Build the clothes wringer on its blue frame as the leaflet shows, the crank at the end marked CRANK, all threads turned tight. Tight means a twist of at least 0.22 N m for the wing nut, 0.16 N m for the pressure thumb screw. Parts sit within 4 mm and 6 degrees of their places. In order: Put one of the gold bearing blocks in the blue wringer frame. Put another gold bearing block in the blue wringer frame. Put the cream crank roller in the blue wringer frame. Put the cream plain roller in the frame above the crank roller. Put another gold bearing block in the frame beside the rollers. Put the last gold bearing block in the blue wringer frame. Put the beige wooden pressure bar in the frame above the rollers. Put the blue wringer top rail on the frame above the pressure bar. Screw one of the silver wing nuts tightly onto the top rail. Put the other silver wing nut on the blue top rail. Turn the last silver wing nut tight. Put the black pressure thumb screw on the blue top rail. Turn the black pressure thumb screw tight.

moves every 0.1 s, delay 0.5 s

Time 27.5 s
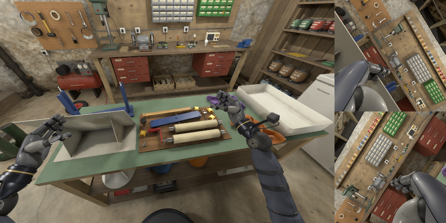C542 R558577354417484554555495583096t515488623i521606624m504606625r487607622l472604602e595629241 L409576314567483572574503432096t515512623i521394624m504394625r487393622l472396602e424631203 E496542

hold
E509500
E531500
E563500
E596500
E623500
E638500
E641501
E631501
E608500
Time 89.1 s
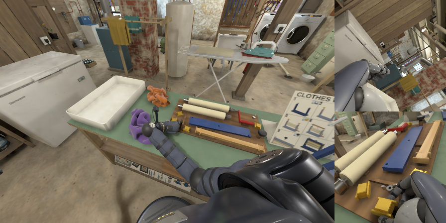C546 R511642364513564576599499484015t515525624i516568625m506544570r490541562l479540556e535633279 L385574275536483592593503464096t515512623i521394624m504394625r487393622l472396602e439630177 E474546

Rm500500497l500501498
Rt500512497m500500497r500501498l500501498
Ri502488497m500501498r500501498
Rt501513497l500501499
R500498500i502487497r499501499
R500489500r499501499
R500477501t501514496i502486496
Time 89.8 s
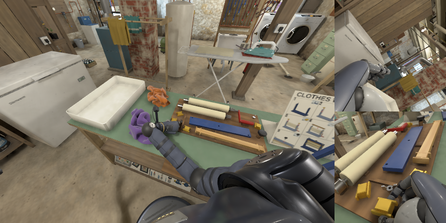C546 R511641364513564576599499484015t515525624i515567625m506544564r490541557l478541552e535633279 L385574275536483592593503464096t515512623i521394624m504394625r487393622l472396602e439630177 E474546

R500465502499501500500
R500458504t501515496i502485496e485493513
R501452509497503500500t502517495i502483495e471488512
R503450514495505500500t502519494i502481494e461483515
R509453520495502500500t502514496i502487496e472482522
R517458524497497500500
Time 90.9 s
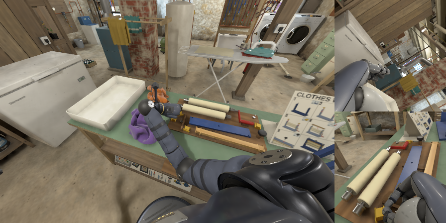C546 R514610371515570570598499481000t516541620i517552621m506545563r490543556l478542551e521624293 L385575275536483592593503464096t515512623i521394624m504394625r487393622l472396602e439630177 E474546

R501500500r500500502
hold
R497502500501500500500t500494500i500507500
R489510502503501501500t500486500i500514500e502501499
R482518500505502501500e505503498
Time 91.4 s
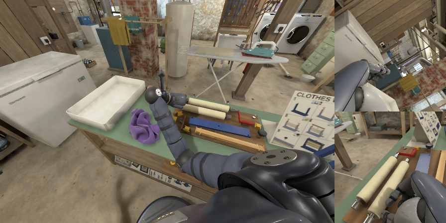C546 R518604375511570570599499485005t515532624i516561625m506543572r490541564l478539558e522623295 L385574275536483592593503464096t515512623i521394624m504394625r487393622l472396602e439630177 E474546

R481526493506504500500e506507492
R484531483506505500500e504510482
R490531473503504500500e502513472
R495530468500502500500e502513467
R499531472499501500500e506512471
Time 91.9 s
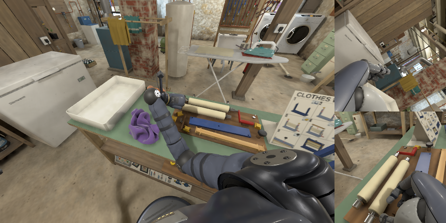C546 R515607376512568572599500483019t515523624i515571625m506544574r490541566l478539560e523624295 L385574275536483592593503464096t515512623i521394624m504394625r487393622l472396602e439630177 E474546

R501530480499501499500e510509479
R501527491e511506491
R501520499e509503499
R501510501e505501502
hold
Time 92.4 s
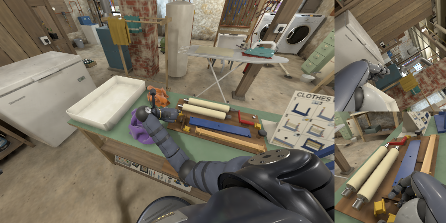C546 R509623364517564575597501477027t515517624i515576625m506544574r490541566l478539560e525630281 L385574275536483592593503464096t515512623i521394624m504394625r487393622l472396602e439630177 E474546

hold
R501507506e503499507
R502514512499501500500e507498513
R502515514e508498515
R502513512t500504500i500497500e508498513
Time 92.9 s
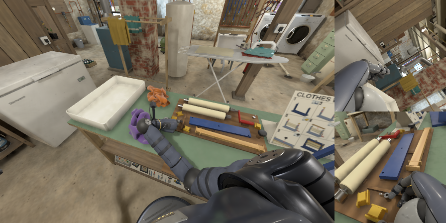C546 R510633360518564575597500477027t515517624i515576625m506544574r490541566l478539560e529632279 L385574275536483592593503464096t515512623i521394624m504394625r487393622l472396602e439630177 E474546

R503511510t500512500i500489500e506498508
R503510508t500506500i500494500e503499504
R501506505t500505499i500495499m500500499l501500499
R500502502t500510497i501490497m500500497r500500497l501500497
Rt501518495i502483495
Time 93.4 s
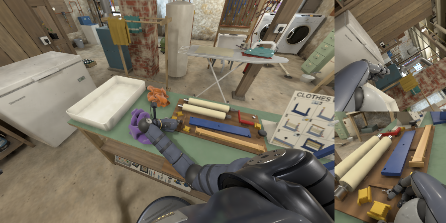C546 R510638365519565574597500476027t515517624i515576625m506544574r490541566l478539560e532631284 L385574275536483592593503464096t515512623i521394624m504394625r487393622l472396602e439630177 E474546

Rm500500497r500500497
Rt502517496i503483496m500500497r500500497l500500497
Rt502517496m500500497
Ri502483495m500500497r500500497
Rm500500497r500500497l501501498
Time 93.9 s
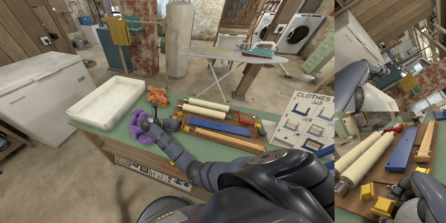C546 R511642368519565574597500476015t515526623i515568624m506544572r490541564l479539558e533631286 L385574275536483592593503464096t515512623i521394624m504394625r487393622l472396602e439630177 E474546

R500499500
R500490500m500500497r500501497l500501498
R500478501t501514496i502486496m500500497l500501498
R501466502t501512497i502488497e487496502
R502458503499501500500t501506499i501494499m500501498r499501498l500501499e478494500
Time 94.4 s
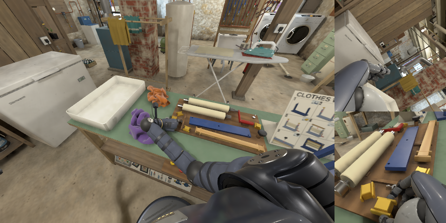C546 R511642368519565574597500476014t515527624i516568625m507544568r490540560l479539554e533631286 L385574275536483592593503464096t515512623i521394624m504394625r487393622l472396602e439630177 E474546

R502453508498501499500t501508498i501492498e472489506
R504451514497501497500t502511498i502489498r499501499e473485515
R511453519496498497500t502513497i502487497r500501499l500501500e486485522
R519456522497495498500t502515496i502485496e502487528
R528461522498490499500t502517496i502483495r500501500e518492528
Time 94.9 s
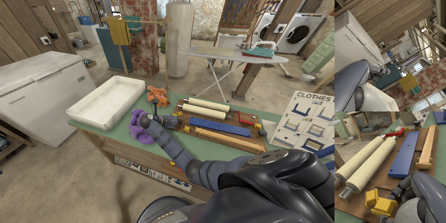C546 R511631368518565574597500476014t515526624i515568625m507544564r490541557l479541551e528629286 L385574275536483592593503464096t515512623i521394624m504394625r487393622l472396602e439630177 E474546

R533464521499486500500t502518495e523496521
R536465520500484501500t502520495i503481494
R537465519501483502500
R538465516502482502500
R538464512503482502500
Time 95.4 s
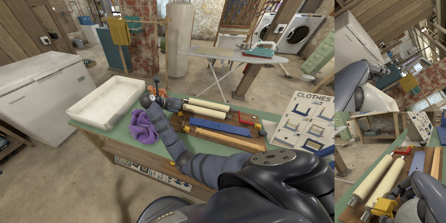C546 R518606377517569570598495481015t515526624i515568625m507545563r490543556l478542551e524623298 L385574275536483592593503464096t515512623i521394624m504394625r487393622l472396602e439630177 E474546

R536461509503483502500e526490520
R535459506504483503500e525486522
R533459503504483503500e522484521
R531460502504484503500e519482521
R526467501504488502500
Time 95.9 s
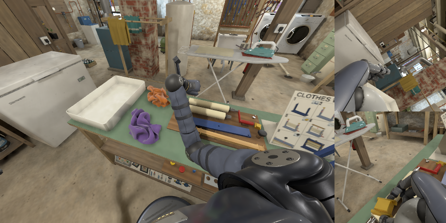C546 R536588388493569572599498512014t515527624i516568625m507545563r490543556l478542551e537620308 L385574275536483592593503464096t515512623i521394624m504394625r487393622l472396602e439630177 E474546

R519476500503491501500
R510487500502495501500
R503495500
hold
hold
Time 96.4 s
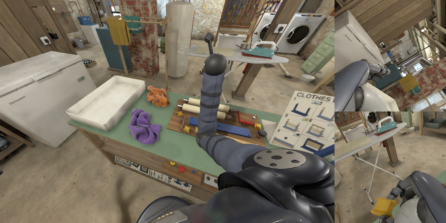C546 R553566390467563570591501542014t515527624i516568625m507545563r490543556l478542551e548611319 L385575275536483592593503464096t515512623i521394624m504394625r487393622l472396602e439630177 E474546

Rt503519494
hold
B500500498
B500500490
B500500479
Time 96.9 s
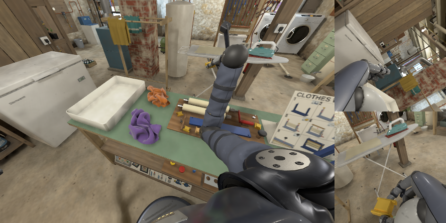C546 R557561390462561569588501547014t514527624i516568625m507545563r490543556l478542551e549609321 L385575275536483592593503464096t515512623i521394624m504394625r487393622l472396602e439630177 E474546

R502500500 B500500468
L501499501 B500500459
R502500499 L501500501 B500500449
R501499499 B500500441
R501499499 B499500435
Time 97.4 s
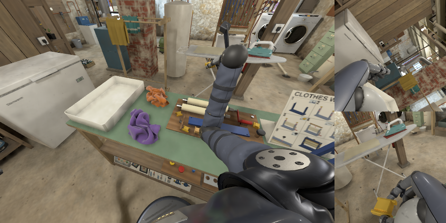C546 R557561390462561570588501547014t515527624i516568625m507545563r490543556l478542551e550609321 L385575275536483592593503464096t515512623i521394624m504394625r487393622l472396602e439630177 E474546

Rt504519494 B499500430
R501499499 L501499500 B499500424
B499500421
B499500420
L500500500 B499500420
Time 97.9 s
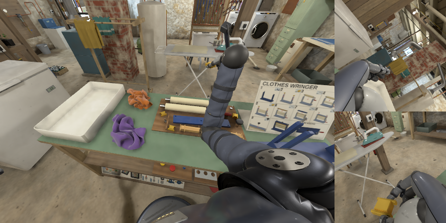C546 R557562390462561569588501547014t515527624i516568625m507545563r490543556l478542551e550609321 L385575275536483592593503464096t515512623i521394624m504394625r487393622l472396602e439630177 E474546

B499500422
B499500426
B499499431
B499499437
B498499444
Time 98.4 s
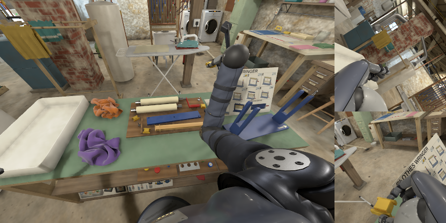C546 R558561390462561569588501547014t516527624i516568625m507545563r490543556l478542551e550609321 L385574275536483592593503464096t515512623i521394624m504394625r487393622l472396602e439630177 E474546

L499500498 B498499452
R499499499 B499499461
B500499471
R498500501 B499499483
R497500501 L499500499 B499499493
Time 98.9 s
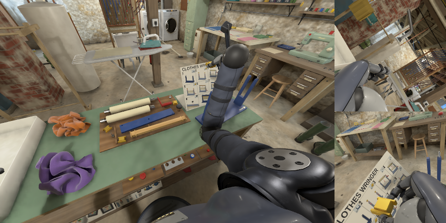C546 R558562390462561569588501547014t516527624i516568625m507545563r490543556l478542551e550609321 L385574275536483592593503464096t515512623i521394624m504394625r487393622l472396602e439630177 E474546

hold
hold
hold
hold
R510508501506500498500 B500500500
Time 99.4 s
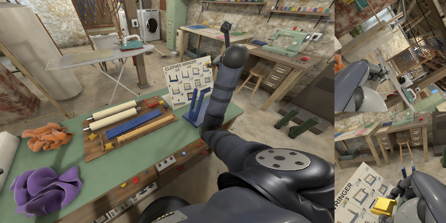C546 R557562390462561569588501547014t516527624i516568625m507545563r490543556l478542551e549609321 L385574275536483592593503464096t515512623i521394624m504394625r487393622l472396602e439630176 E474546

R520517502513500497500
R527522502516500496500
R532523503517499496500
R537523505516497496500t501519495i502480494
R543522506515496495500e528520460
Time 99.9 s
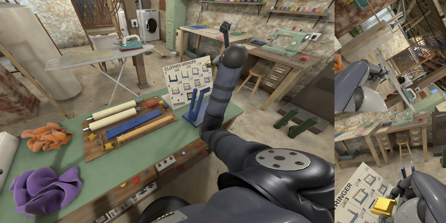C546 R558563391463559571588498547014t516527624i516568625m507545563r490543556l478542551e550611319 L385575275536483592593503464096t515512623i521394624m504394625r487393622l472396602e439630177 E474546

R549517509510494495500e540509471
R551510511504492496500e549496485
R551500515498491497500
R549492518493491499500
R544483521488492501500
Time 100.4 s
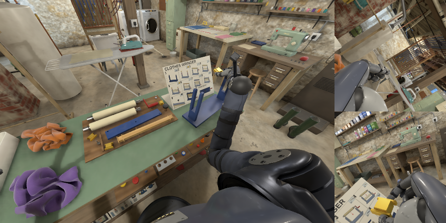C546 R577574394463540584585478548014t515527624i515568625m507545563r490543556l478542551e560627297 L385574275536483592593503464096t515512623i521394624m504394625r487393622l472396602e439630177 E474546

R538478523485493502500
R532477525484493502500
R527481525484495503500
R517493521487497502500
R508504516491498501500
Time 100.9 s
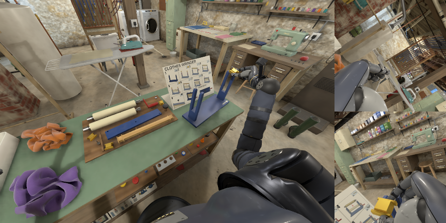C546 R602574402451546574575479562015t515526624i515567625m507545563r490543556l478542551e587616299 L385574275536483592593503464096t515512623i521394624m504394625r487393622l472396602e439630177 E474546

R502506510495499501500
hold
hold
hold
hold
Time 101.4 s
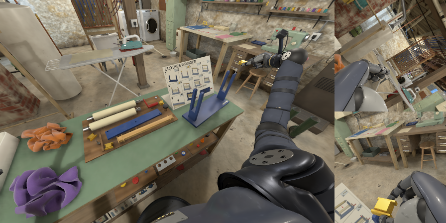C546 R614569414443560556569499572014t515527624i515568625m507545563r490543556l478542551e601592311 L385574275536483592593503464096t515512623i521394624m504394625r487393622l472396602e439630177 E474546

R493506507500501499500
R487512514501502499500
R485513516501503499500
R487512514
R493516508
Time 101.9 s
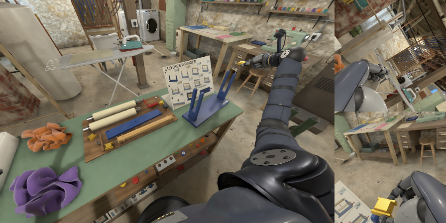C546 R614570415442560555569500572014t515527624i515568625m507545563r490543556l478542551e601591311 L385574275536483592593503464096t515512623i521394624m504394625r487393622l472396602e439630177 E474546

R498522502500501500500
R500522499
R500518499
R499517500
R500519500
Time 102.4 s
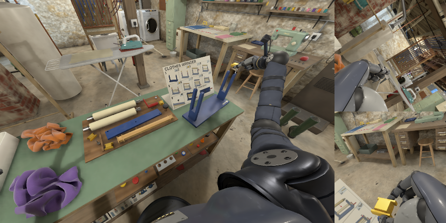C546 R608577421445561558572499570014t515527624i515568625m507545563r490543556l478542551e597595313 L385574275536483592593503464096t515512623i521394624m504394625r487393622l472396602e439630177 E474546

R500525500
R500532500
R500534500e497513490
R500534499
R499534499
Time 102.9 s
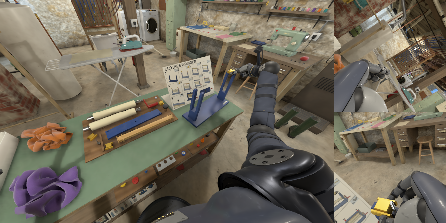C546 R608588422446561558572498569014t515527624i515568625m507545563r490543556l478542551e595601310 L385574275536483592593503464096t515512623i521394624m504394625r487393622l472396602e439630177 E474546

R499534500
R500533500
R500530500
R500524500
R500517500
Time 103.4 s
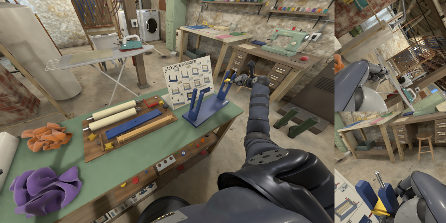C546 R608606421445561558572499569014t515526624i515567625m507545563r490543556l478542551e592608305 L385574275536483592593503464096t515512623i521394624m504394625r487393622l472396602e439630177 E474546

R500508500
hold
hold
hold
Rt501510498i502490498
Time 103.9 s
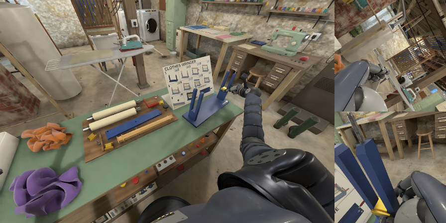C546 R608621422445560558572499569014t515526624i515567625m507545563r490543556l478542551e590612303 L385574275536483592593503464096t515512623i521394624m504394625r487393622l472396602e439630177 E474546

R499501500500499500500t499500500i500500501
Rt500498500i500501500
Rt500497500i500502500
R500501500t500496500i500503499
R501500499500501500500t500494500i500506500m500499503r500499502l500499501
R509498492i500505500m500499507r500498504l501498505
R516496484t500498500i500501500m500499508r500499503l500499503
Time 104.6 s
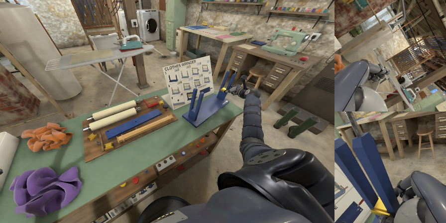C546 R608621422445560558572498570017t515525625i515570626m507545563r490543556l478542551e590612303 L385574275536483592593503464096t515512623i521394624m504394625r487393622l472396602e439630177 E474546

R516490476501499499500m500499507r500499506l501498505
R511482471503498497500t500501500m500500505l500499504
R498472469506496495500r500499505
R485463469508494494500r500500502
R477459471509494493500r500500502l501500501
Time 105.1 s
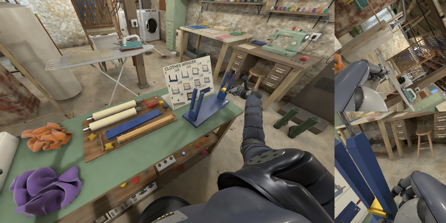C546 R612621418446561558572499569025t515519624i515575625m507544569r490541559l478541554e592612300 L385574275536483592593503464096t515512623i521394624m504394625r487393622l472396602e439630177 E474546

R473458473509494492500
R470459475509494492500m500500501
R468460477509493492500l500500501
R462464480508493490500
R457467483507493488500
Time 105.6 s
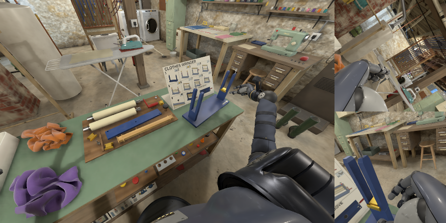C546 R609605402447559561566484573023t515520624i515574625m507543573r490540565l478539559e595618287 L385574275536483592593503464096t515512623i521394624m504394625r487393622l472396602e439630177 E474546

R452472487505493487500
R449477490504493486500
R446481493503493484500
R445485495502494483500
R444488497501495483500
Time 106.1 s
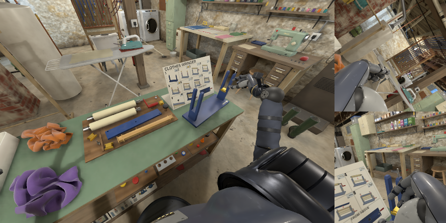C546 R590585390451559564553461576023t515520624i515574625m507543574r490541566l479539560e594620281 L385574275536483592593503464096t515512623i521394624m504394625r487393622l472396602e439630177 E474546

R443490499500495483500
R442493501499495482500
R442496503499496482500
R443498503499496482500
R442499504498496482500
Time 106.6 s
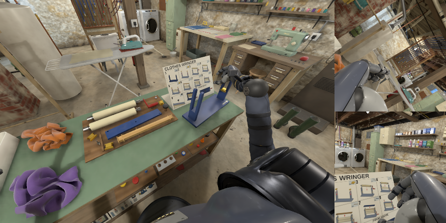C546 R562576387464569563530445578023t515520624i515574625m507543574r490541566l479539560e595617289 L385574275536483592593503464096t515512623i521394624m504394625r487393622l472396602e439630177 E474546

R442501505498496482500
R441502506498496482500
R441504506497497481500
R441505506497497481500
R442506507497496482500
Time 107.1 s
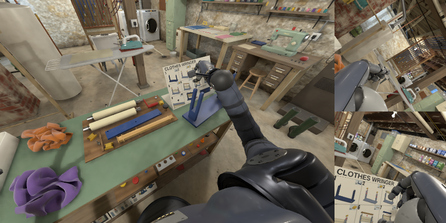C546 R531574388485579559504441581023t515520624i515574625m507543574r490541566l479539560e589606310 L385574275536483592593503464096t515512623i521394624m504394625r487393622l472396602e439630177 E474546

R443507507496496482500
R444509508496497482500
R444511509495498482500
R447516511494498482500
R452522513492498483500
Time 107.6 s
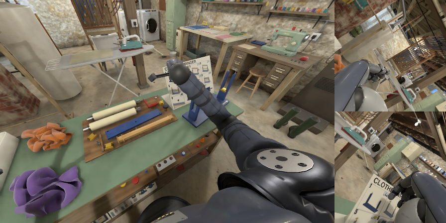C546 R501576391511583555480448583023t515520624i515574625m507543574r490541566l479539560e562598328 L385574275536483592593503464096t515512623i521394624m504394625r487393622l472396602e439630177 E474546

R466532518489499487500e463484499
R483540521487501492500e476490498
R507544521486503500500
R526544519487504506500
R535544517488505508500
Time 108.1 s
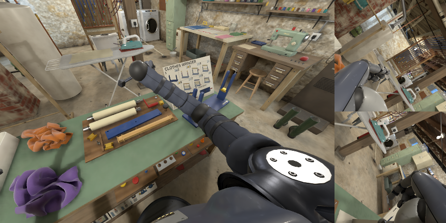C546 R473584397538580546462468587023t515520624i515574625m507543574r490541566l479539560e533588333 L385574275536483592593503464096t515512623i521394624m504394625r487393622l472396602e439630177 E474546

R535544515489505508500
R531545514491505507500
R526544512492504506500
R518538507494503504500
R510528503
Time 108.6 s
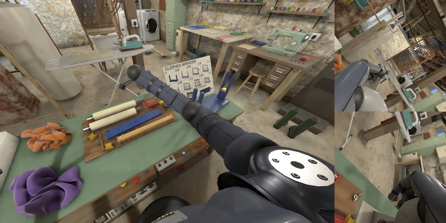C546 R477606406541588523466491594023t515520624i515574625m507543574r490541566l479539560e531589332 L385574275536483592593503464096t515512623i521394624m504394625r487393622l472396602e439630177 E474546

R503515501
hold
hold
hold
R500509499500500501500
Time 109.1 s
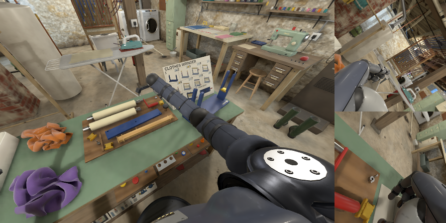C546 R489627410534594509473500596023t515520624i515574625m507543574r490541566l479539560e538596329 L385574275536483592593503464096t515512623i521394624m504394625r487393622l472396602e439630177 E474546

R500518498
R500520498
R500517499500499501500t500504500i500496500
R500516500t500508500i501492500
R501514500500500500500t500506499i501495499m500500499l500500499
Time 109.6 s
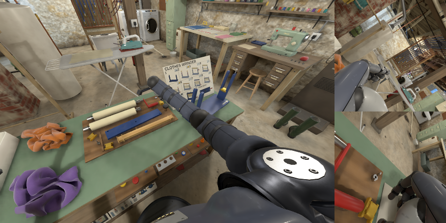C546 R489630411533594509473500596023t515520624i515574625m507543574r490541566l479539560e538597329 L385574275536483592593503464096t515512623i521394624m504394625r487393622l472396602e439630177 E474546

R500508500t500502500i500497500m499500500l500499500
Rt500499500i500496500
R500500500t500503500i500497500
Rt501511498i501490498m500500498r500500498l501501498
Rt501518495i502485495m501500497r500500497
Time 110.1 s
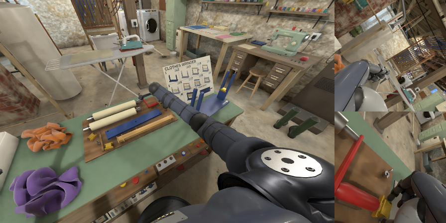C546 R489639410532594509472500596015t515525624i516568625m507543574r490541566l479539560e538600327 L385574275536483592593503464096t515512623i521394624m504394625r487393622l472396602e439630177 E474546

Ri502485495l501501497
R500498500t501517495i502484495m500500497r500500497l501500497
R500489500m500500497r500500497
R500478499m500500497l500500498
R501469494499498500500m500500497r500500497l500500498e509492505
R503467486498496501500
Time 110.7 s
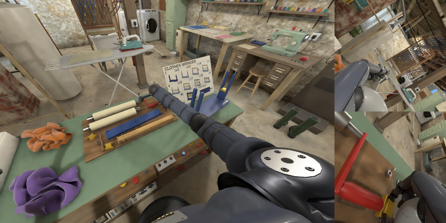C546 R489640410532594509472500596012t515527624i516566625m507543571r490541563l479540558e538600327 L385574275536483592593503464096t515512623i521394624m504394625r487393622l472396602e439630177 E474546

R507471474498493501500m500500497r500501497l500501498
R511479462497490502500
R516487457497492501500m500500497r500501498l500501498
R519495456498495500500
R520501456499497500500
